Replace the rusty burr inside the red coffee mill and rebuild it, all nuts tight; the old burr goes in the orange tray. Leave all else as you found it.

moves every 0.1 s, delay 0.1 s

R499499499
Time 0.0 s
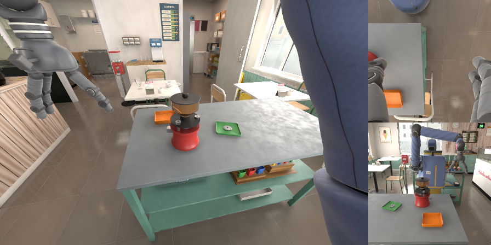C534 R414545332500600500401500488152t500408677i515590678m485590678e526448319

R503499501
R509499504
R518499509
R529498516
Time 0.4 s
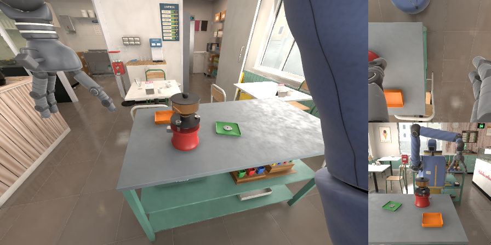C534 R417545333500600500401500488152t500408677i515590678m485590678e528448320

R537498521e534499506
R541498523e537498504
R542497523
R541497524
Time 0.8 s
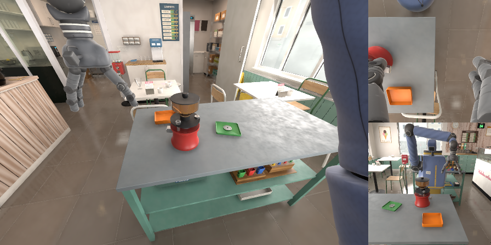C534 R434545343500600500401500488152t500408677i515590678m485590678e543448322

R541498524
R541499525e533497496
R541498524e529488483
R541497523e528490484
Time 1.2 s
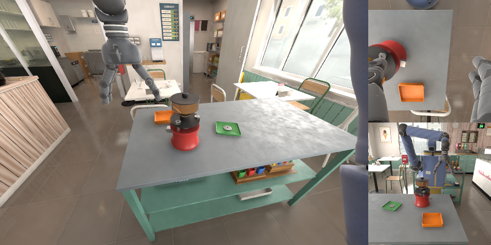C534 R453545354499600499401499488152t500408677i515590678m485590678e559448322

R541497523e528497493
R541498524e528501497
R541498525e526502496
R541498524e524502496
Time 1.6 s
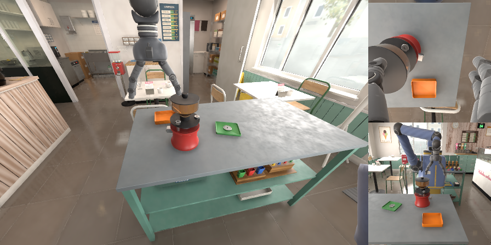C534 R472544366499600499401499488152t500408677i515590678m485590678e573446318

R540497522e523501496
R540497522e522502496
R535498520e517502496
R529498517
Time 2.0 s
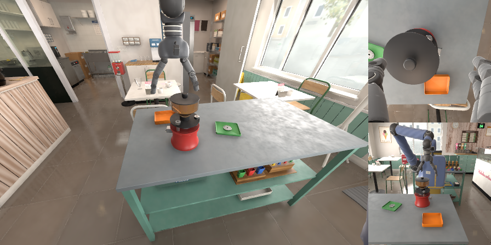C534 R490543376499600499401499488152t500408677i515590678m485590678e584446315

R521498512
R513498507
R506499503
R501499500
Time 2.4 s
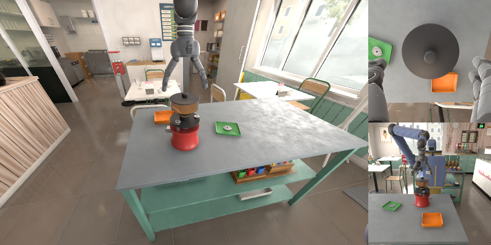C534 R499543381499600499401499488152t500408677i515590678m485590678e589447314

hold
hold
hold
R499498499
R498497498
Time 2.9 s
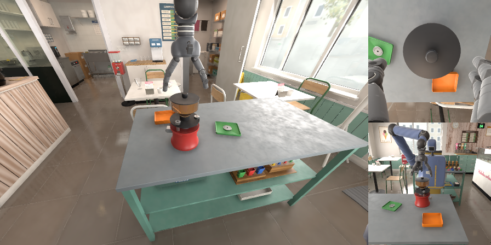C534 R499543381500600500401500488152t500408677i515590678m485590678e589447314

hold
hold
hold
R499505496
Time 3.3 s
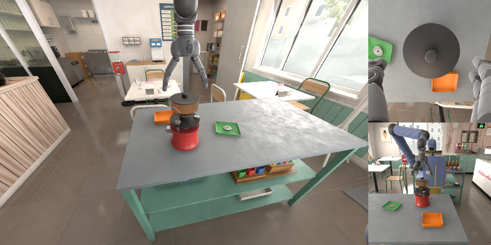C534 R499542381500600500401500488152t500408677i515590678m485590678e589447314

R499512493
R499520492
R499526493e507511511
R499527495
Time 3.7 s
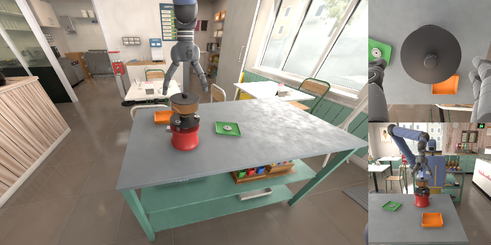C534 R499546380500600500401500488152t500408677i515590678m485590678e591449316

R499523497
R499516498
R499510498
R499504499
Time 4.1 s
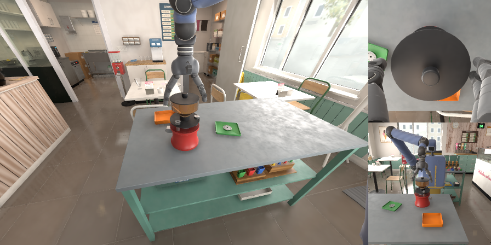C534 R499558378500600500401500488152t500408677i515590678m485590678e593453320

hold
hold
Rt500504500i500496500m500496500
Rt500512500i500488500m500488500
hold
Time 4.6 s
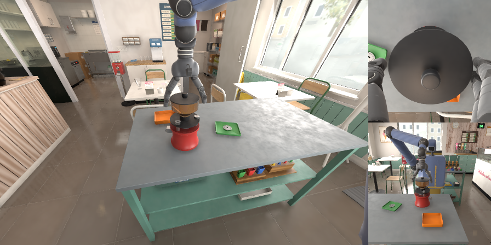C534 R499560378500600500401500488152t500410677i515588678m485588678e594454321

Rt500510499i500489499m500489499
Rt500508499i500490499m500490499
Rt500507500i500489500m500489500
Rt500506500i500501500m500501500
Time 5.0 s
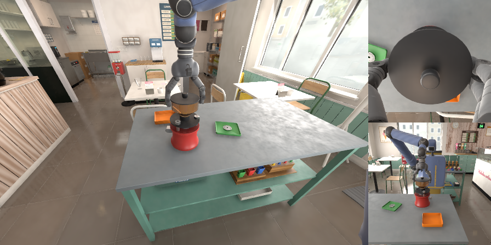C534 R499560378500600500401500488130t500423677i515575678m485575678e594454321

Rt500498501i500498501m500497501
Rt500503502i500493501m500492501
Rt500509503i500486502m500485502
Rt500513503i500486502
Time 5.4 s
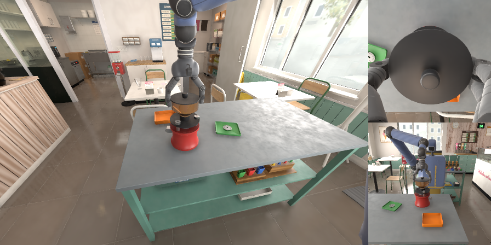C534 R499560378500600500401500488128t500423677i515573678m485574678e594454321

Rt500516502i500485501m500484501
Ri500485501
hold
Rt500514502
R499498498
R499495498
R499492499
R499485499
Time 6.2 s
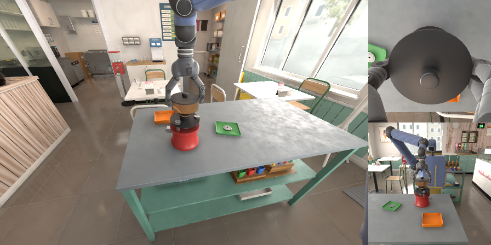C534 R499559378500600500401500488125t500425677i515572678m485572678e594454321

R499480500e496491492
R503480505
R508482512
R516490525
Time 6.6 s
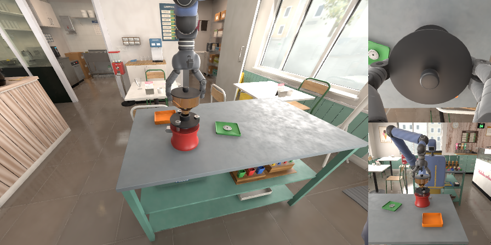C534 R500553379499600500401499488125t500425677i515571678m485572678e593451318

R522495535
R526498540e496503506
R527499542501500499500e494503506
R527499541e493506509
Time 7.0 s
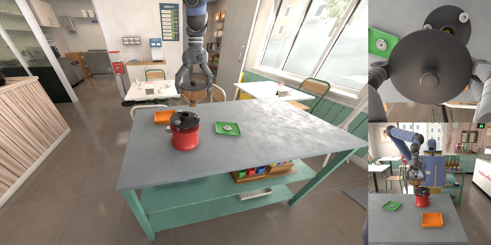C534 R511551396499600499401499488125t500425677i515571678m485572678e592452319

R527501541e493508512
R528506541e493510515
R527512540e494512518
R525521538e495517521
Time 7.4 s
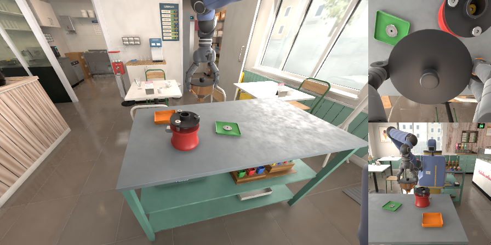C534 R524553415499600499401499488125t500425677i515571678m485572678e590455323

R522526535e497520522
R521530533e502528527
R522531532e506533530
R522533532
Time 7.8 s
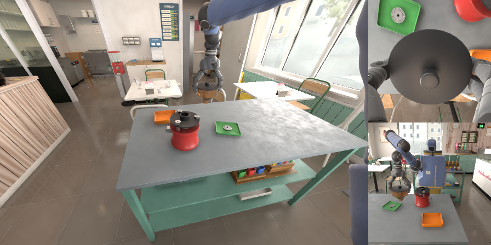C534 R534565432500600499401500488125t500425677i515571678m485572678e589463333

R521532532
R521531532501500499500e498532527
R520531532e499537528
R521532531
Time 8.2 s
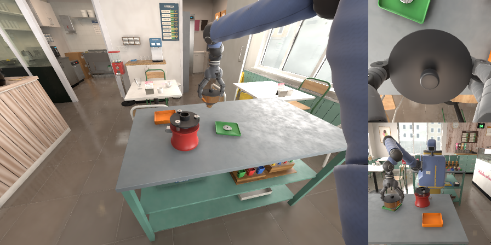C534 R543578444500600499401500488125t500425677i515571678m485572678e589476343

R520532528
R515528522
R509523515e500530518
R504517507e504526513
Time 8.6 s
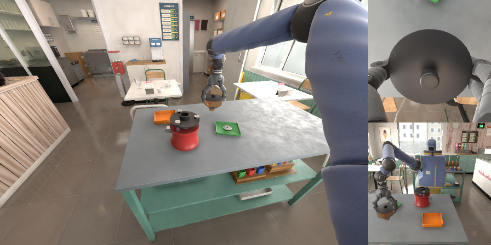C535 R552593457500600499401500488125t500425677i515571678m485572678e588488352

R502513501e502517509
R499508499e500510505
R498504499
R498501499
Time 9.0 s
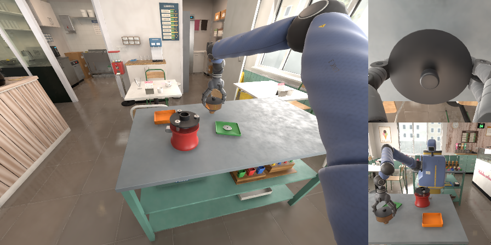C534 R553600460500600500401500488125t500424677i515571678m485572678e590495355

R499501499
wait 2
R499499498t500507501i500493501m500492501
R499497498t500500501i500500501m500500501
Rt500499500i500502500m500502500
Rt500498500i500503500m500503500
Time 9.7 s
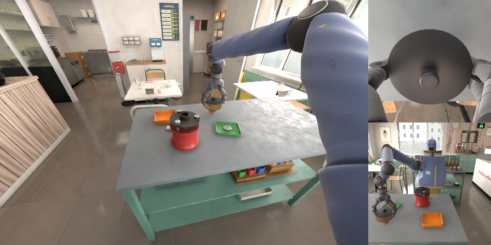C534 R553600460500600500401500488128t500423677i515572678m485573678e590495355

Rt500497500i500503500m500503500
Rt500493500i500509500m500509500
Rt500487500i500512501m500511501
Rt500490500i500511501m500510501
Rt500494500i500509500m500508500
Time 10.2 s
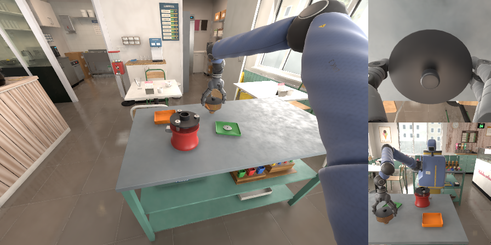C534 R553600460500600500401500488140t500417677i515579678m485580678e590495355

Rt500498500
hold
R499497499
R500494499
R499487499
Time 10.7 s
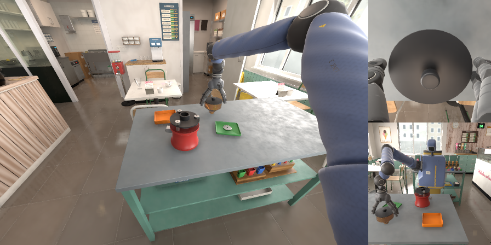C534 R553599460500600500401500488152t500408677i515591678m485591678e590495355

R499474499
R499464498
R498464497
R496469494t500504500i500495500m500495500
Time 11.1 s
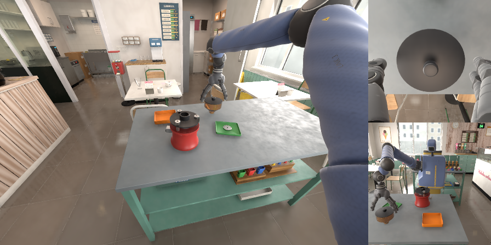C535 R553592460500600500401500488152t500408677i515591678m485591678e588490353

R490475485t500512500i500488500m500487500e495486493
R482479474
R476481464t500510499i500490499m500488500
R473484458t500508499i500490499m500488500
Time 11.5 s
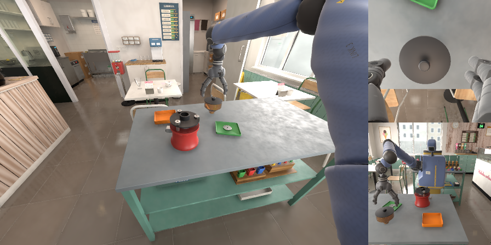C534 R549579454500600501401500488140t500418677i515580679m485579678e588483348

R471486456t500507500i500489500m500488500
R471486456t500506500i500488500m500488500e511488488
R471486457t500506500i500488500m500488500e507486487
R470487457t500507500i500488500m500488500e501480483
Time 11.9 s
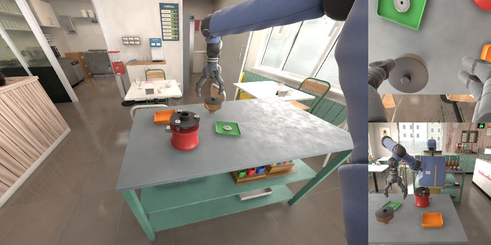C534 R537573435501600501401501488118t500426677i515568678m485566678e596476341

R471488457t500508500i500488500m500488500e500481484
R471488456t500509500i500488500m500488500e503489488
R471490456499500501500t500509500i500488500m500488500e505494492
R471492456t500509500i500488500m500488500e504495493
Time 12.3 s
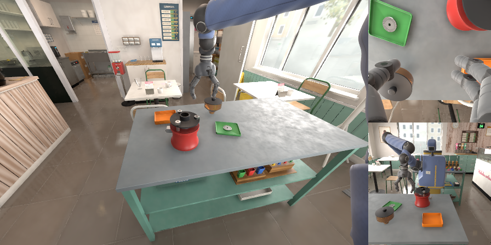C534 R526568419501600501401501488099t500434677i515556678m485554678e597467333

R470492456t500510500i500488500m500488500e502495494
R470492456t500510500i500488500m500488500e500495495
R470492457t500510500i500488500m500488500e499495497
R471493458t500512500i500488500m500488500e495489492
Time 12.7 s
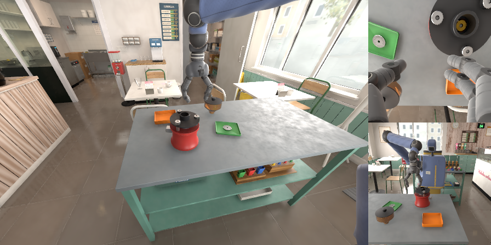C534 R512564398501600501401501488070t500447677i515540678m485538678e598463329

R475494463t500512500i500488500m500488500e491484487
R479494469t500512500i500488500m500489500e493489490
R485495479t500512500i500495500m500495500e497496497
R491498487t500513500i500495500m500496500e500500501
